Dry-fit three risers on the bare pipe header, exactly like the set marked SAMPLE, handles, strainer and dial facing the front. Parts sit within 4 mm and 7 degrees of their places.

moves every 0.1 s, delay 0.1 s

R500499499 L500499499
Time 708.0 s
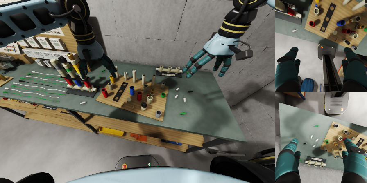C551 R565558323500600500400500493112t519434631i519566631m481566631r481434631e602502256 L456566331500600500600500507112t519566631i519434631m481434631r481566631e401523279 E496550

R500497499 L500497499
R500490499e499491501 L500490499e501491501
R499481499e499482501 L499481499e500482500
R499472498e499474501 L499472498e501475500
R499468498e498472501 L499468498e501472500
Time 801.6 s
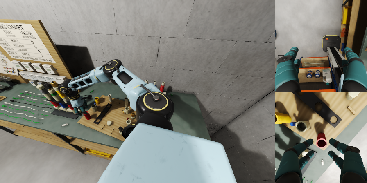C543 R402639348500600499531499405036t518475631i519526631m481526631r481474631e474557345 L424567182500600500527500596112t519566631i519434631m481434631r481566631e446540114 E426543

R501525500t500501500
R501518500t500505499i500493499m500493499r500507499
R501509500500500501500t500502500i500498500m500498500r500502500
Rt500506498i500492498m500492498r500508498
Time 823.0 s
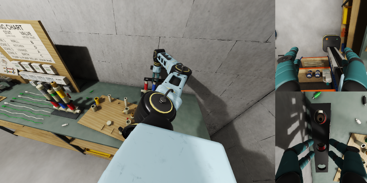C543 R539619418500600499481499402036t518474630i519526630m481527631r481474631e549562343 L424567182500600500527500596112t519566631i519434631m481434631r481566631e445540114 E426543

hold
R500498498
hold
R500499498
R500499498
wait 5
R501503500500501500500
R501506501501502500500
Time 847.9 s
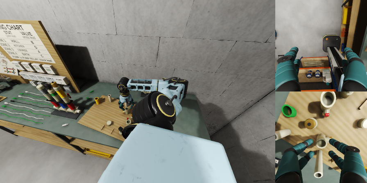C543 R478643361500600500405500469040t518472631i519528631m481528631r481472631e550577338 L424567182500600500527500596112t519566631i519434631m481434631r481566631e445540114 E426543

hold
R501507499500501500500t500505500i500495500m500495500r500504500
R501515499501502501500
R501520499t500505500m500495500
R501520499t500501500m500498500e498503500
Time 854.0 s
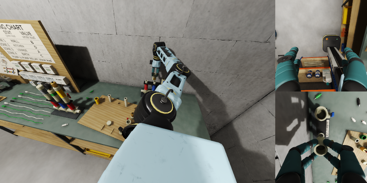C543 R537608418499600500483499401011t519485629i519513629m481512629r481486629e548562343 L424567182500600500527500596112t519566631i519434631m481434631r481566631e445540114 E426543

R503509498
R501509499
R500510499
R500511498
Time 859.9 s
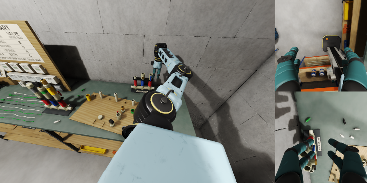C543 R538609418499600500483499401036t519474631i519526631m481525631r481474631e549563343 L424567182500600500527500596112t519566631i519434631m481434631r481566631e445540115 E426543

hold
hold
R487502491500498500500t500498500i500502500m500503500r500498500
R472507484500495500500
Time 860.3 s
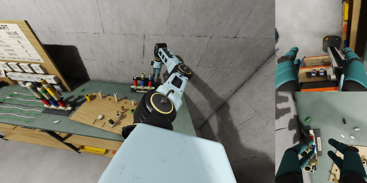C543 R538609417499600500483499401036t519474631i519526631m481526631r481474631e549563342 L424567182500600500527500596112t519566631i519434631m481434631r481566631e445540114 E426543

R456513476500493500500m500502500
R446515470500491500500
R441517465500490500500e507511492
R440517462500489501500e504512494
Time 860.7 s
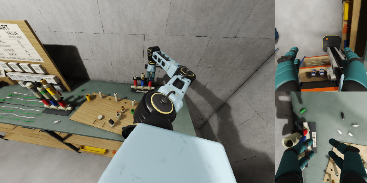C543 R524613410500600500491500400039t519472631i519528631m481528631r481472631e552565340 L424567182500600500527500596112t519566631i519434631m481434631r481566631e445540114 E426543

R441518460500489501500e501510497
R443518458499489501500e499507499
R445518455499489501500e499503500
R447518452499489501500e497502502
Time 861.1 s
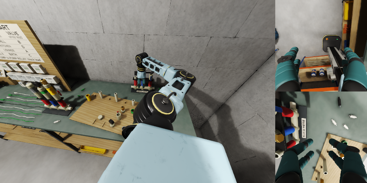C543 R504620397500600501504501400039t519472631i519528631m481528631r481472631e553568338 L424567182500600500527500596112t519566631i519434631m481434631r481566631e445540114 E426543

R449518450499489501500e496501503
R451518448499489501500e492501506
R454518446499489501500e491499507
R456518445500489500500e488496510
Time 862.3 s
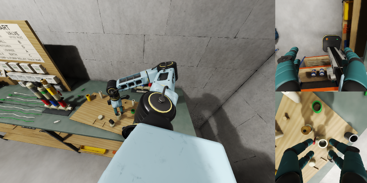C543 R464640348501600501536500407039t519472631i519528631m481528631r481472631e537561350 L424567182500600500527500596112t519566631i519434631m481434631r481566631e446540114 E426543

hold
hold
hold
hold
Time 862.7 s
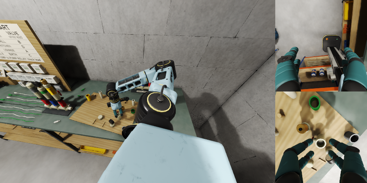C543 R464642346500600500537500407039t519472631i519528631m481528631r481472631e535560351 L424567182500600500527500596112t519566631i519434631m481434631r481566631e445540114 E426543

hold
hold
hold
R500500500
hold
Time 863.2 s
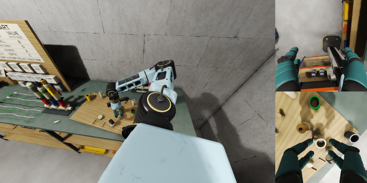C543 R464642346500600500537500407039t519472631i519528631m481528631r481472631e535560351 L424567182500600500527500596112t519566631i519434631m481434631r481566631e446540114 E426543

hold
R501499500
hold
hold
R501508500500501501500t500505500i500495500m500495500r500505500
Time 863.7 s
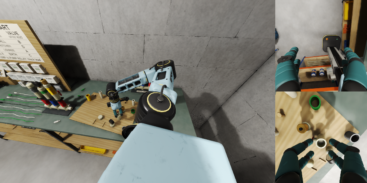C543 R463642347500600500537500407039t519472631i519528631m481528631r481472631e535560351 L424567182500600500527500596112t519566631i519434631m481434631r481566631e446540114 E426543

R500517500
R500524500t500505500i500495500m500495500r500505500
R500523499500501500500t500503499i500496499m500495499r500505499
R501516499t500506498i500491497m500490497r500510497
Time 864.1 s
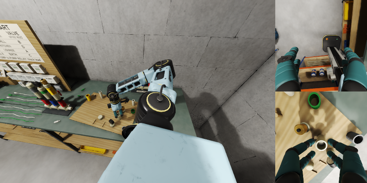C543 R463647347500600500536500407030t519477631i519523631m481523631r481477631e532559351 L424567182500600500527500596112t519566631i519434631m481434631r481566631e445540114 E426543

Rt500501500i500499500m500499500r500501500
Rt500499501m500502501r500498501
Rt500502501i500499501m500498501r500502501
Rt500504501i500497501
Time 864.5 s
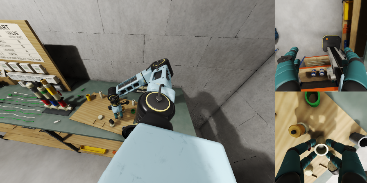C543 R463651347500600500536500407024t519479631i519520630m481519630r481481630e530559352 L424567182500600500527500596112t519566631i519434631m481434631r481566631e446540114 E426543

Rt500505500
Rt500505500i500496500m500496500r500504500
Rt500506499i500495500m500496500r500504500
Rt500505500i500495500m500496500r500504500
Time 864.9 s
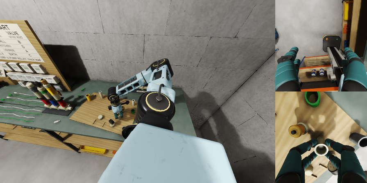C543 R463651347500600500536500407017t519484631i519517631m481516631r481484631e530559352 L424567182500600500527500596112t519566631i519434631m481434631r481566631e446540114 E426543

Rt500501500i500499500m500499500r500501500
Rt500504498i500493497m500493497r500506497
Rt500508496i500487494m500487495r500512495
Rt500511495i500484493m500484493r500516493
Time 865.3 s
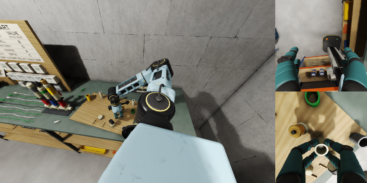C543 R463651347500600500536500407013t519486631i519516631m481515631r481486631e530559352 L424567182500600500527500596112t519566631i519434631m481434631r481566631e446540114 E426543

R501497500
R501486499t499509496
R501473499t499505498i500490496m500491496r500509496
R500460499
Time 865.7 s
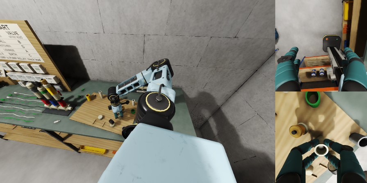C543 R464650347500600500536500407010t519488630i519514630m481513630r481487630e531559352 L424567182500600500527500596112t519566631i519434631m481434631r481566631e446540114 E426543

R501453499t499506498m500490496r500510496
R501452499t500507497i500488495m500488495r500512495
R501457499t500509496i500486494m500486494r500513494
R501471499r500514494
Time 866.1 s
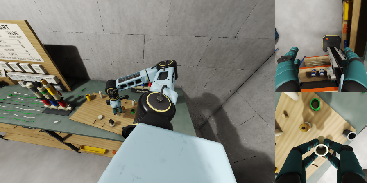C543 R463636347499600500535500407011t519487630i519514630m481513630r481487630e537560350 L424567182500600500527500596112t519566631i519434631m481434631r481566631e446540114 E426543

Rt499509497m500486494
Rt499508497
hold
hold
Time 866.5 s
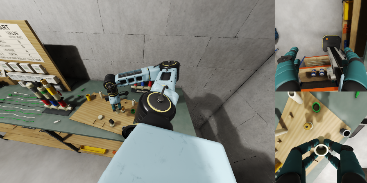C543 R463629347500600500536500407010t519488630i519514630m481513630r481487630e539559349 L424567182500600500527500596112t519566631i519434631m481434631r481566631e446540114 E426543

B503497500
B513489499
B525480498
B532474497
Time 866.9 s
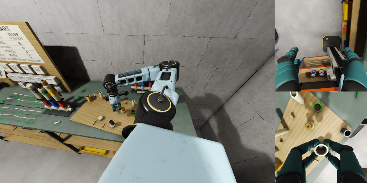C543 R463628348499600501536501407010t519488630i519514630m481513630r481487630e538560350 L423567182500600501527500596112t519566631i519434631m481434631r481566631e445541115 E426543

B530475498
B521482499
hold
hold
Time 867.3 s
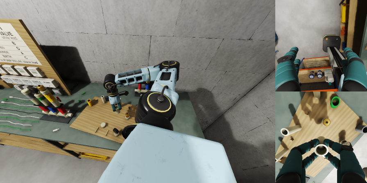C543 R464630345500600499536499407010t519488630i519514630m481513630r481487630e542559345 L424567181501600499527501596112t519566631i519434631m481434631r481566631e448540110 E426543

hold
hold
hold
hold
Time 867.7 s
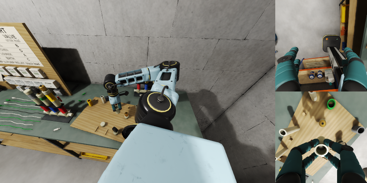C543 R463628347499600501536501407010t519488630i519514630m481513630r481487630e538560351 L424567182500600500527500596112t519566631i519434631m481434631r481566631e445541116 E426543

hold
hold
hold
hold
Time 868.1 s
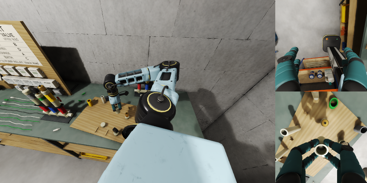C543 R464629346500600500536500407010t519488630i519514630m481513630r481487630e539559349 L424567182500600500527500596112t519566631i519434631m481434631r481566631e446540114 E426543

hold
hold
R507496511500489500500
R514491522500477500500
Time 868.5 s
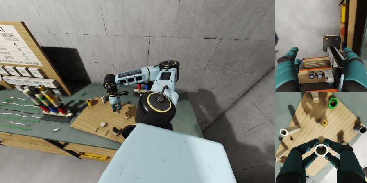C543 R463629347500600500536500407010t519488630i519514630m481513630r481487630e539559349 L424567182500600500527500596112t519566631i519434631m481434631r481566631e446540114 E426543

R521486533500467500500
R524484539500462500500
R524484541501460500500e517503490
R524485542501459499500e513504492
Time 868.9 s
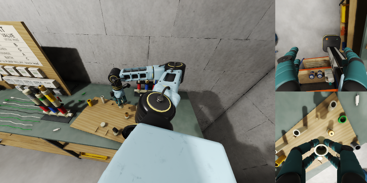C543 R470624358500600499567500426010t519488630i519514630m481513630r481487630e544560346 L424567182500600500527500596112t519566631i519434631m481434631r481566631e445540114 E426543

R523485540501459499500
R523485539500459499500
R523485538500459499500
R523485538501459500500
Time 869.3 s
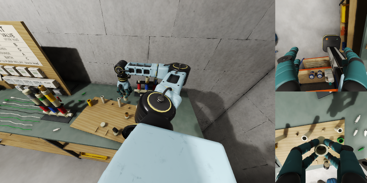C543 R477619372501600500594499465010t519488630i519514630m481513630r481487630e548560344 L424567182500600500527500596112t519566631i519434631m481434631r481566631e445540114 E426543

R523485539501459500500e501502499
R524485540501458500500
R524485540500458499500
R523485539500458499500
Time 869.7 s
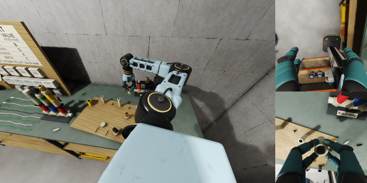C543 R485615385501600500599499513010t519488630i519514630m481513630r481487630e549560343 L424567182500600500527500596112t519566631i519434631m481434631r481566631e445540114 E426543

R523485538500459499500
R522485538501459499500
R523484538501459499500e489498507
R523484539501459500500
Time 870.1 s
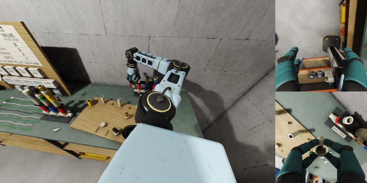C543 R493610399502600500582499557010t519488630i519514630m481513630r481487630e546559345 L424567182500600500527500596112t519566631i519434631m481434631r481566631e445540114 E426543

R523484540500458500500
R524485540500458499500t499508497i500485494m500485493
R523486539500458499500
R522489537500460499500
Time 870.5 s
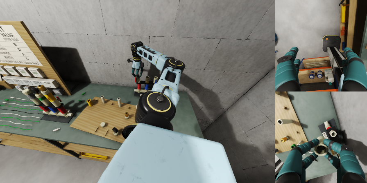C543 R500605412502600500546500589010t519488630i519514630m481513630r481487630e541557348 L424567182500600500527500596112t519566631i519434631m481434631r481566631e445540114 E426543

R517499530501468499500
R513508521501478499500
R508509511501488499500
R504505505
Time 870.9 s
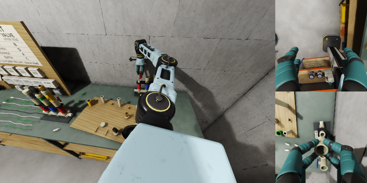C543 R506605422502600500513500599010t519488630i519514630m481513630r481487630e533555351 L424567182500600500527500596112t519566631i519434631m481434631r481566631e445540114 E426543

hold
hold
R500499498501500500500
hold
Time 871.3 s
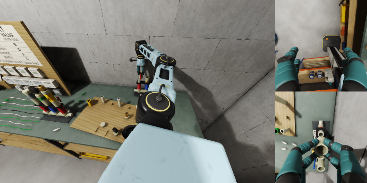C543 R506606423503600500510500599010t519488630i519514630m481513630r481487630e532555352 L424567182500600500527500596112t519566631i519434631m481434631r481566631e445540114 E426543

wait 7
R501498498
hold
hold
hold
R495504498499496500500
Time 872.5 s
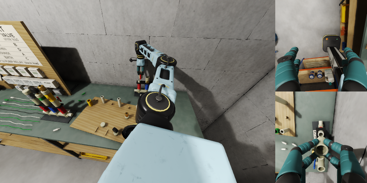C543 R506606423503600501510499599010t519488630i519514630m481513630r481487630e533555351 L424567182500600500527500596112t519566631i519434631m481434631r481566631e445540114 E426543

R490509498499492499500
R490511499499492499500
R494510499
R498509499
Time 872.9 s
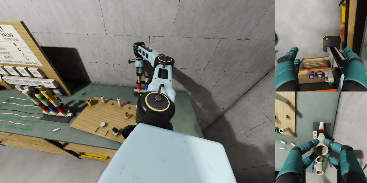C543 R504609423504600500503500600010t519488630i519514630m481513630r481487630e531555352 L424567182500600500527500596112t519566631i519434631m481434631r481566631e445540114 E426543

R500509498
R501510498
R501511498
R501513499
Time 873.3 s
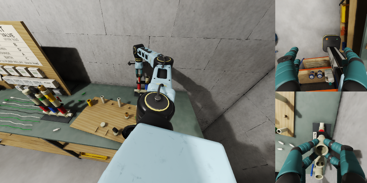C543 R503613423504600500502500600010t519488630i519514630m481513630r481487630e530555352 L424567182500600500527500596112t519566631i519434631m481434631r481566631e445540114 E426543

R501514499
R501510499
R501505498
hold
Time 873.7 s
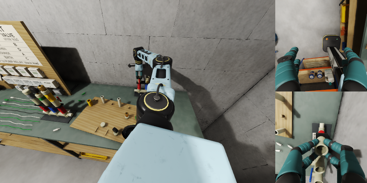C543 R503617423504600500502500600010t519488630i519514630m481513630r481487630e530556352 L424567182500600500527500596112t519566631i519434631m481434631r481566631e445540114 E426543

hold
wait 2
Rt500504499i500493497m500493497r500507497
Rt500499500i500501500m500501500r500499500
Rt500498500i500502500m500502500r500498500
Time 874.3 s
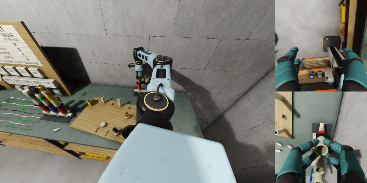C543 R503617423503600500502500600010t519487630i519514630m481513630r481487630e530556352 L424567182500600500527500596112t519566631i519434631m481434631r481566631e445540114 E426543

Rt500496500i500504500m500504500r500496500
Rt500493500i500506500m500506500r500494500
Rt500492500i500507500m500507500r500493500
Rt500495501i500504501m500505501r500495501
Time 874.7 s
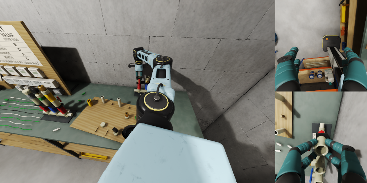C543 R503618423503600500502500600019t519483631i519518630m481517630r481483630e530556352 L424567182500600500527500596112t519566631i519434631m481434631r481566631e445540114 E426543

Rm500502501
hold
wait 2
R501490499t500496500i500504500m500504500r500496500
R501481499
